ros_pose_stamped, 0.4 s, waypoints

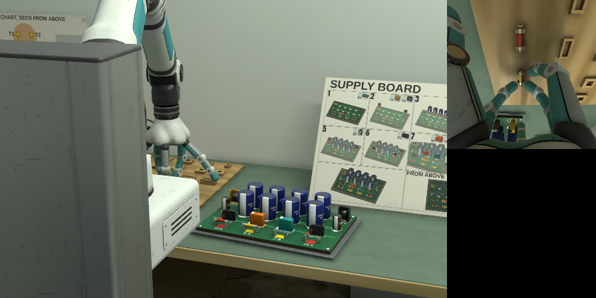R 661 182 44, 0 -1 -100, 58 -81 0, 152, tips 0 -120 127, 29 -10 146, 8 11 147, -69 95 129, -15 -5 146. Base. Camera -782 -509 607, 89 34 -30, 35 -94 -1
pose: {position: {x: 0.6613, y: 0.1819, z: 0.0442}, orientation: {x: 0.952, y: 0.305, z: -0.001, w: 0.003}}
gripper: {position: 0.1515}
thumb: {thumb_x: 0.0000, thumb_y: -0.1203, thumb_z: 0.1269}
index: {index_x: 0.0292, index_y: -0.0096, index_z: 0.1464}
middle: {middle_x: 0.0085, middle_y: 0.0109, middle_z: 0.1465}
ring: {ring_x: -0.0690, ring_y: 0.0947, ring_z: 0.1294}
little: {little_x: -0.0149, little_y: -0.0045, little_z: 0.1463}
base: {forward: 0.0000, left: 0.0000, turn_left: 0.000}

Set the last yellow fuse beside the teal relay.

pose: {position: {x: 0.6586, y: 0.1832, z: 0.0258}, orientation: {x: 0.951, y: 0.309, z: -0.001, w: 0.000}}
gripper: {position: 0.1518}
thumb: {thumb_x: 0.0000, thumb_y: -0.1223, thumb_z: 0.1246}
index: {index_x: 0.0293, index_y: -0.0097, index_z: 0.1463}
middle: {middle_x: 0.0087, middle_y: 0.0109, middle_z: 0.1466}
ring: {ring_x: -0.0687, ring_y: 0.0943, ring_z: 0.1301}
little: {little_x: -0.0150, little_y: -0.0045, little_z: 0.1463}
base: {forward: 0.0001, left: 0.0001, turn_left: 0.000}
